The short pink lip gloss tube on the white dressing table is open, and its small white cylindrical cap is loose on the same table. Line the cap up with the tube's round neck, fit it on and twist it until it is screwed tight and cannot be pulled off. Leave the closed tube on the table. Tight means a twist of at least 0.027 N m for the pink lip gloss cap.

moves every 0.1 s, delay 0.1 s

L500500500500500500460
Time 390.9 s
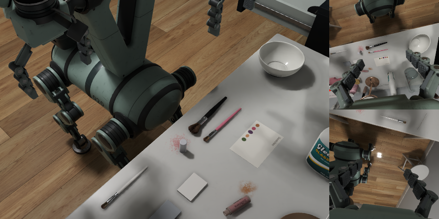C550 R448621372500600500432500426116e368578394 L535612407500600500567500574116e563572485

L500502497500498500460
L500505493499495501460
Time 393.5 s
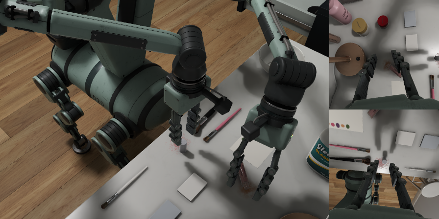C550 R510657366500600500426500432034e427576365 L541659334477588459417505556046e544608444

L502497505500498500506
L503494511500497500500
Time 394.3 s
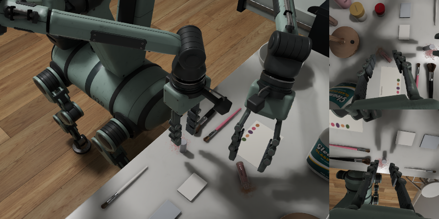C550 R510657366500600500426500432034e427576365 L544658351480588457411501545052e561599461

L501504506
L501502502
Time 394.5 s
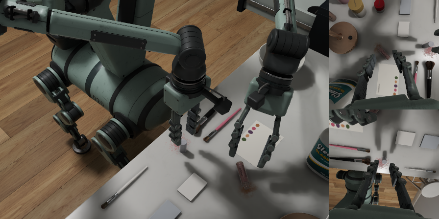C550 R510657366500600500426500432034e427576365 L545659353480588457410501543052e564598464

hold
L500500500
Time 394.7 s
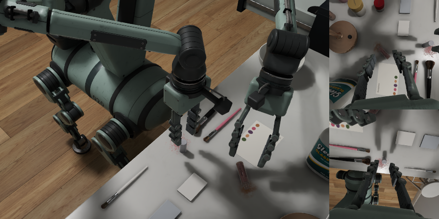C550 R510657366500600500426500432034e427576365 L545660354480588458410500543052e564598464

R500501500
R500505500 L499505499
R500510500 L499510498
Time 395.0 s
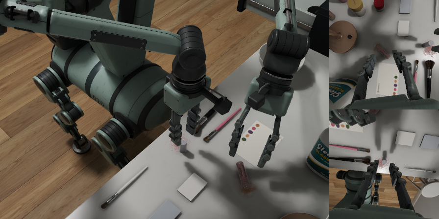C550 R510657366500600500426500432034e427576365 L545660354480588458410500544052e564598464

R500517500 L499517496
R500521500500500499476 L499520496500500500460
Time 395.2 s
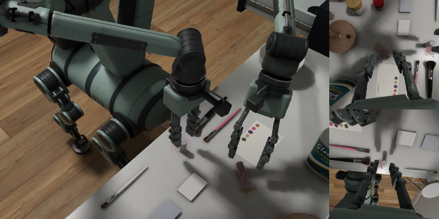C550 R510660365500600500426500432034e428577365 L545663353480588458410500544052e564600463

R500519500 L498519497500500500460
R500513500 L499512497500500500460
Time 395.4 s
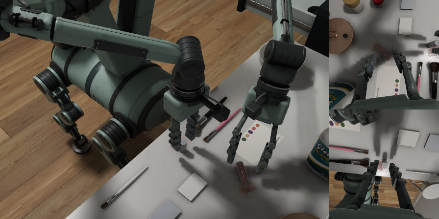C550 R510664366500600500426500432034e428578364 L544666352480588458410500544052e564602462

R500506500 L499506499
L499502500500500500460e499497500
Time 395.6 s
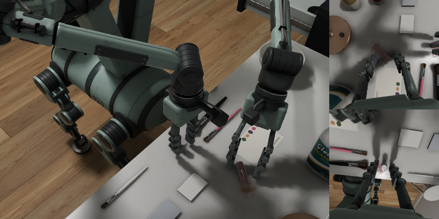C550 R510667366500600500426500432032e429579363 L544670352480588458410500544038e564604461

L500500500500500500469
hold
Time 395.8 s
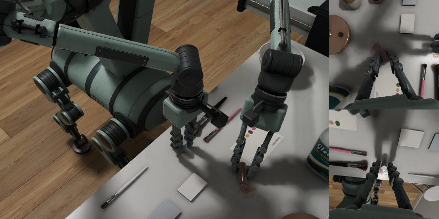C550 R510667365500600500426500432017e429579363 L544670352480588458410500543018e564603461

hold
hold
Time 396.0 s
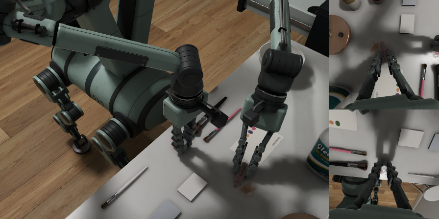C550 R510667365500600500426500432016e429579363 L544670352480588458410500544016e563603461

R500495501 L500495502499500501500
R501490501501500498500 L501490504
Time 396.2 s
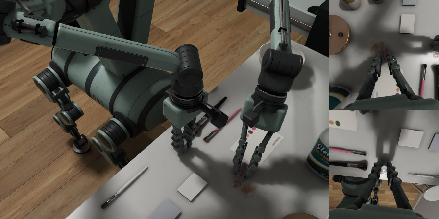C550 R510667366500600500426500432016e429579364 L544670352480588458410500544016e564603462

R502483502503500495500 L501484509498503502500
R503479504505500493500 L500481515497506504500
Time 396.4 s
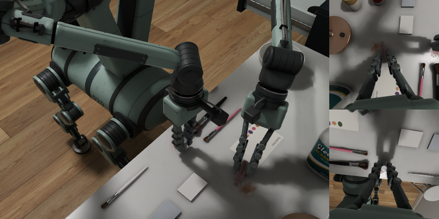C550 R510664366503600501426503432016e426579364 L544667353478588457410500544016e566602464

R505478506506500490500 L499481524495509507500
R507480508508500488500 L497483531493513509500
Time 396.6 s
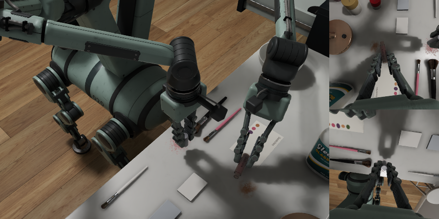C550 R511659367509599505427510433016e421580363 L544662357473585456413498549016e570602471

R507483509509501487500 L496488536491516510500
R508485509510501486500 L496491539490517511500e526524542
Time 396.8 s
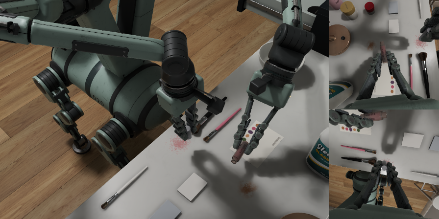C550 R513655369519597512428522434016e416582363 L543659364463580454419496558016e577606480

R508486509510500485500 L495491540488517512500e522527541
R508486509510500485500 L495491540487517511500
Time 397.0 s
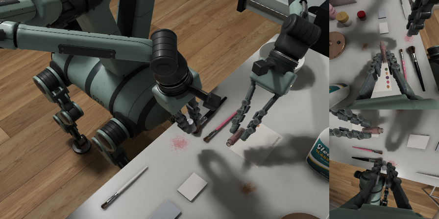C550 R514653370527595517430531436016e413584362 L543657371454575453425495566016e580608484

R508485510510500486500 L495493537488515510500
R508485510510500486500 L496494532490513509500
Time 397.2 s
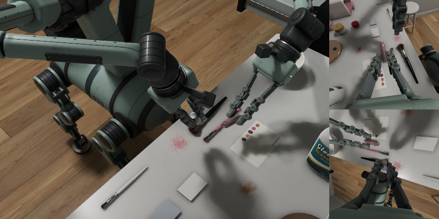C550 R516650372538590524434544439016e408589361 L542655380442566452434496575016e584615494

R508487509509501486500 L497496523492509507500
R510489509509501486500 L498497514495506505500
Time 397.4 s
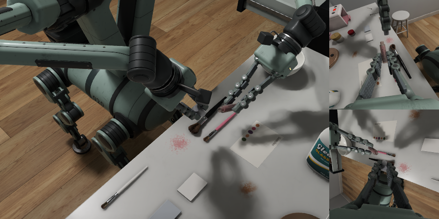C550 R518645375549581532441558444016e402594361 L541653388432556453443499582016e586623503

R511493510508500489500
R511497509506500491500
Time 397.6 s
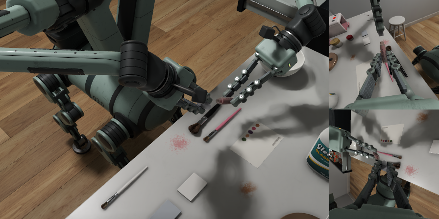C550 R520643377556575535446565447016e401596361 L540653390429553454445500584016e587624504

R509500507504500494500 L499500500
R506501505502500497500
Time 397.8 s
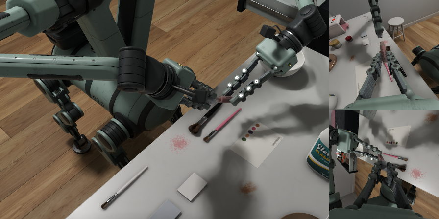C550 R523643379561568539451572451016e400599360 L540653390428553454446500584016e587624504

R504501502
hold
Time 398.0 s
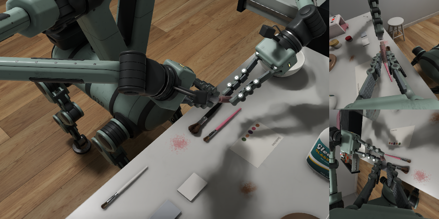C550 R524643380562567540452573451016e400599360 L540653391428553454446500584016e587624504

R500500500
hold
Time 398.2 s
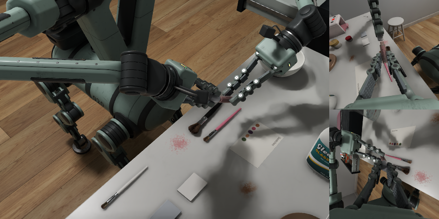C550 R524643380562567540452573451016e401599360 L540653391428553454446500584016e587624504

hold
R500501501499499499500
R501502502
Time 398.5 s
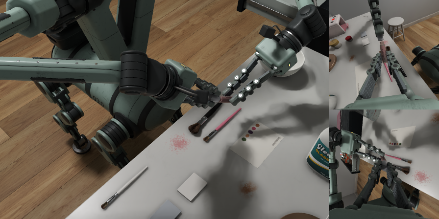C550 R524643380563567540452573451016e401599360 L540653391428553454446500584016e587624504

R502502502499499500500
R502503502
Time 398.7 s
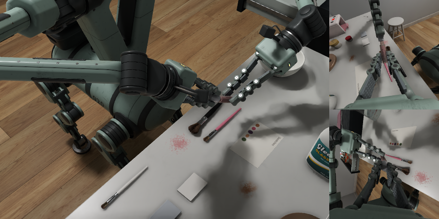C550 R524643381563567540453573450016e401599360 L540653391428553454446500584016e587624504

R502503501
R501503501 L500500500499500500500
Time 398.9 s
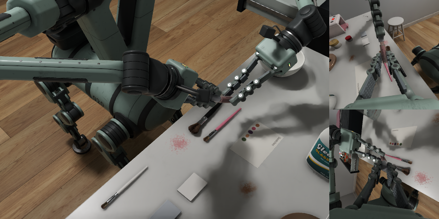C550 R525644381562567540453573450016e402598359 L540653391429553454446500584016e587624504

R500504500
R499504500500500499500
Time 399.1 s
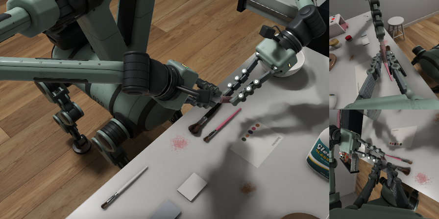C550 R525644381562567540454573450016e402598359 L540653391429553454446500584016e587624504

R499505500502500497500
R499504500503500495500
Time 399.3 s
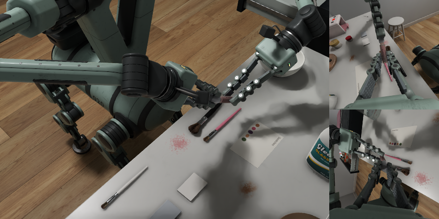C550 R525645381563566540455574450016e401599359 L540653391429553454446500584016e587624504

R500503499504500494500
R500503500505500493500e492509500
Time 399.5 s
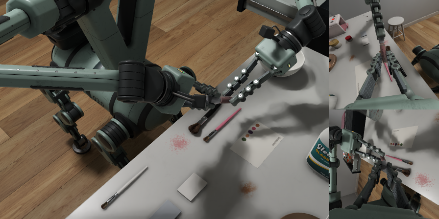C550 R525646381567561543459578453016e399603359 L540653391429553454446500584016e587624504

R501503501505500493500 L500499500
R501502501505500493500
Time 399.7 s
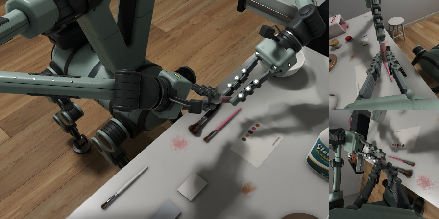C550 R525646381571555545464582456016e397605359 L540653391429553454446500584016e587624504

R501502501503500496500
R501501501501500498500
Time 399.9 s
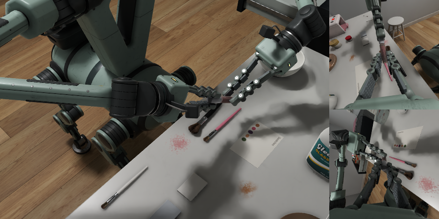C550 R525647381573551546467585458016e396607359 L540653391429553454446500584016e587624504

Re502498500
R501501501
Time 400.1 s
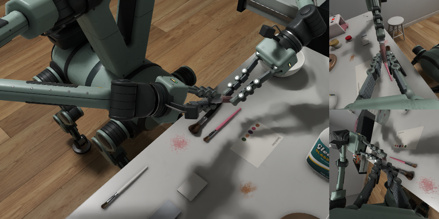C550 R525647381573551546467585458015e396607359 L541653391429553454446500584016e587624504

hold
hold
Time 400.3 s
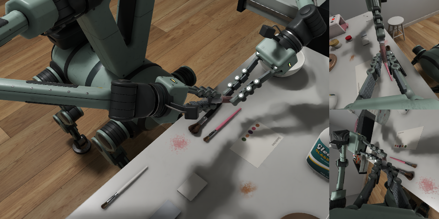C550 R525647381573551546467585458015e396607359 L541653391429553454446500584016e587624504

R501501501517512510500
R501501501534523521500 L499499500498499500500
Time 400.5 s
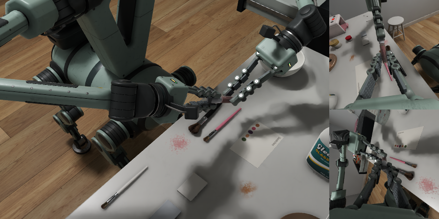C550 R525647381573550546460586470015e396606359 L541653391429553454446500584016e587624504

R501501501539527525500 L498499500497498499500
R501501501540528526500
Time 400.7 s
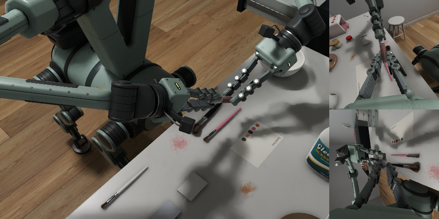C550 R525647381573550546441581505015e396603360 L540653391430553452445503583016e587624505

R501501501540528526500 L499499500497499499500
R501501501540527526500 L499499500496498499500
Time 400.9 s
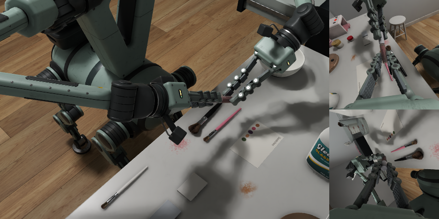C550 R525647381573550546434567533015e396602360 L540653391431553451445504583016e587624506

R501501501540527526500 L498499500496497498500
R501501501540527527500 L498499500495497498500
